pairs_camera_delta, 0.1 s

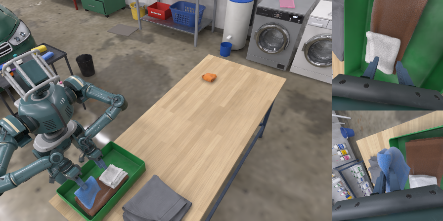R -412 383 1226, 51 80 32, -64 11 76, 11. L -384 343 1488, 46 82 35, -69 7 72, 45. Base. Camera 1350, -4 -72 -69

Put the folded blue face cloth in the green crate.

R: position x=+0 y=+0 z=+0 rotation rx=+0.1 ry=+0.2 rz=+0.1 grip=-5 | L: position x=-4 y=-11 z=-7 rotation rx=+0.4 ry=-2.6 rz=+0.5 | base forward=+0 left=+0 turn_left=+0.0
